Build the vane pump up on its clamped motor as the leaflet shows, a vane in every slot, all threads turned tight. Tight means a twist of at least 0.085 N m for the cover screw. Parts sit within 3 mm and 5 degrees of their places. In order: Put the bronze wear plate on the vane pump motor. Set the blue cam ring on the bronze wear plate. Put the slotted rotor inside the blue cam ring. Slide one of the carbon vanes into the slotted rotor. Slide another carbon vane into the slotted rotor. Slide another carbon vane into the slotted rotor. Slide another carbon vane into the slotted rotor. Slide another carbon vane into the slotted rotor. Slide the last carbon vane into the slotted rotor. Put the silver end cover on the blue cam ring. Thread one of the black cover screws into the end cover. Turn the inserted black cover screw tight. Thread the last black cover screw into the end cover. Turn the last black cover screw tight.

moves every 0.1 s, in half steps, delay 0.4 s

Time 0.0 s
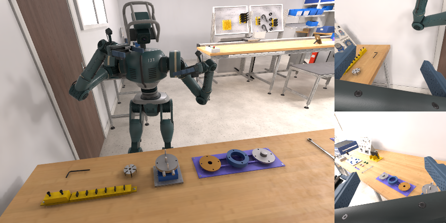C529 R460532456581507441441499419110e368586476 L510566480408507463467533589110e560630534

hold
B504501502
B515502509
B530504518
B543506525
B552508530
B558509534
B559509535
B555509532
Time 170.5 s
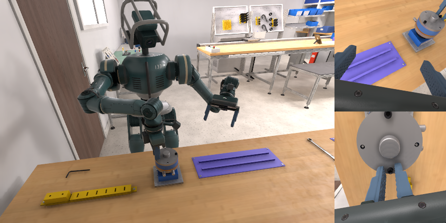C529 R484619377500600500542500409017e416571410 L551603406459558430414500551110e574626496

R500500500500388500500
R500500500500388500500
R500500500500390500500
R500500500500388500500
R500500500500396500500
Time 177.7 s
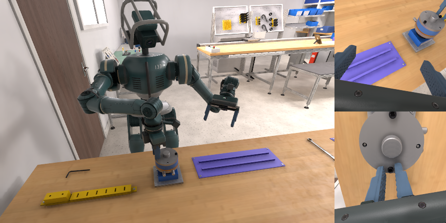C529 R484619377500600500548500412017e416571410 L551603406459558430414500551110e574626496

hold
R500500500500500500483
hold
hold
hold
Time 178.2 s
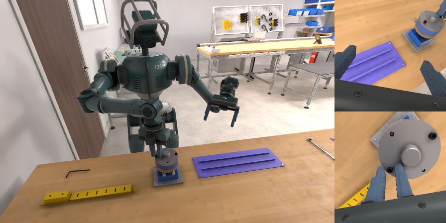C529 R484619377500600500593500464017e415570410 L551603406459558430414500551110e574626496

R500500500500508500500
R500500500500546500500
R500500500500586500500
R500500500500606500500
R500500500500608500500
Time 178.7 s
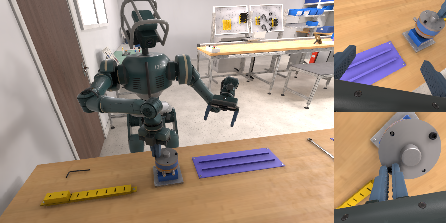C529 R484619377500600500593500464008e415570410 L551603406459558430414500551110e574626496

R500500500500610500500
R500500500500608500500
R500500500500610500500
R500500500500610500500e501512502
R500502500500610500500
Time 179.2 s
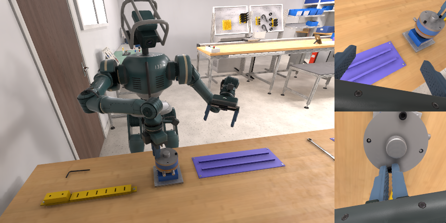C529 R484619377500600500545500411008e416571410 L551603406459558430414500551110e574626496

R500502500500608500500
R500502500500608500500
R500502500500608500500
R501502502500608500500
R501502502500610500500
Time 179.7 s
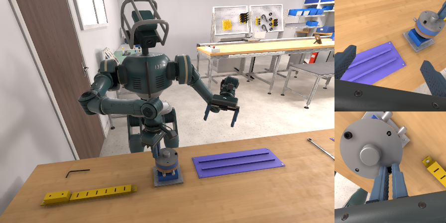C529 R484619377500600500448500415008e416573410 L551603406459558430414500551110e574626496

R501502502500612500500
R500502500500610500500
R500502500500612500500
R500502500500612500500
R500502500500610500500
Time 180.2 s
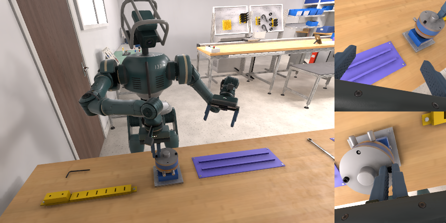C529 R484619377500600500400500499008e416574410 L551603406459558430414500551110e574626496

R500502500500608500500
R500502500500610500500
R500502500500604500500
R500502500500570500500
R498502501500534500500e503510501
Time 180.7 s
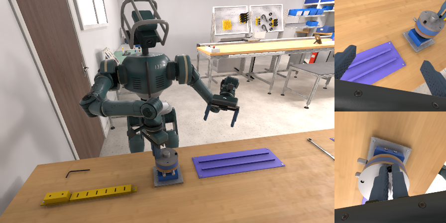C529 R484619377500600500446500584008e417576410 L551603406459558430414500551110e574626496

R498502501500512500500
hold
hold
R500502500500498500510
R500502500501498502509
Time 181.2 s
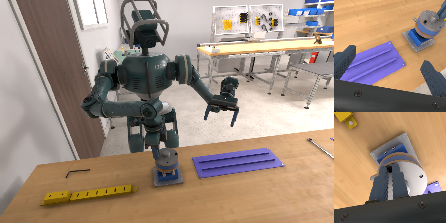C529 R484619377500600500517500599009e417578410 L551603406459558430414500551110e574626496

R500500500
R500498500500500500500
hold
hold
hold
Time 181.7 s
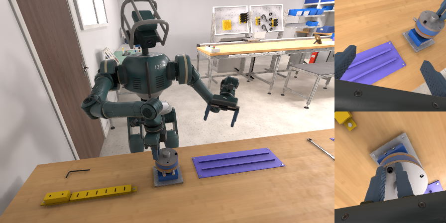C529 R484620377500600500518500598017e417579411 L551603406459558430414500551110e574626496

R500498500500456500500
R500496500500412500500
R500496500500396500500
R500496500500394500500
R500496500500392500500
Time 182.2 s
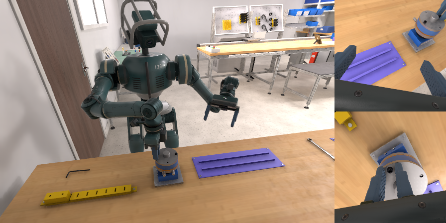C529 R484619377500600500514500599017e417578411 L551603406459558430414500551110e574626496

R500494500500394500500
R500494500500394500500
R500496500500394500500
R500496500500394500500
R500494500499400498500
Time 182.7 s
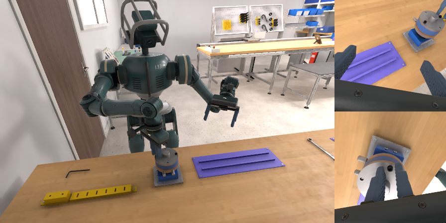C529 R484618377500600500426500568017e417575410 L551603406459558430414500551110e574626496

R497488499497432495500
R494482502495468492540
R484474505489482486540
R472470508485482481540
R463468512484478479540
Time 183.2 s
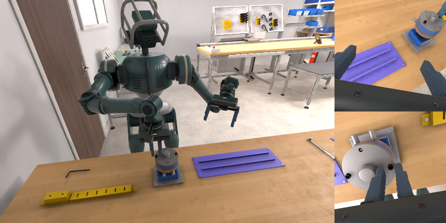C529 R484617377501600500402501481017e416573410 L551603406459558430414500551110e574626496

R458470512483476480540
R458472512480476480540
R456476513480478480540
R456476513478478481540
R454478513478478483535
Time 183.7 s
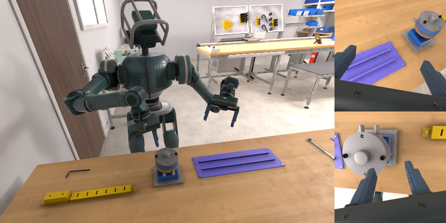C529 R477609379517598489409511460052e401573410 L551603406459558430414500551110e574626496

R454480513478478483500
R456480513477478482500
R455480514475480483500
R454480513473480484500
R452480514472480485500
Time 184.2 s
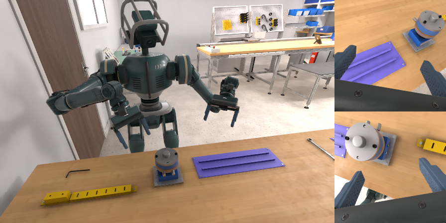C529 R465603382538589475422516439097e378576417 L551603406459558430414500551110e574626496

R453482516472482485500
R456484513473484487500
R461484513476486489500
R470488509481490493500
R482494505487494494500
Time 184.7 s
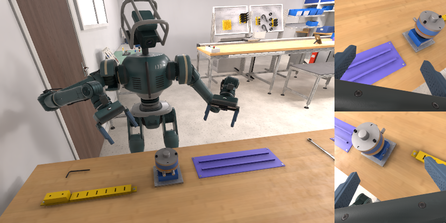C529 R452597386556574464438510423110e357579432 L551603406459558430414500551110e574626496

R491498501
R496500500499498498500
hold
R500500500
hold
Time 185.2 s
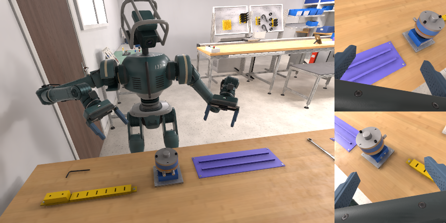C529 R444594389566562457446500416110e344578448 L551603406459558430414500551110e574626496

hold
hold
hold
hold
hold
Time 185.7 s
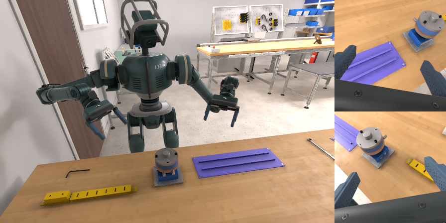C529 R444594389566562458446500416110e344577449 L551603406459558430414500551110e574626496

hold
hold
hold
hold
hold
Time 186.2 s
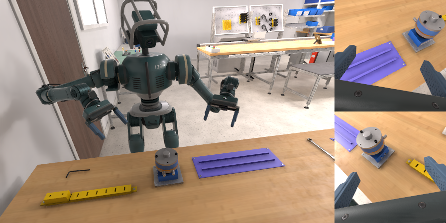C529 R444594389566562458446500416110e344577449 L551603406459558430414500551110e574626496

done
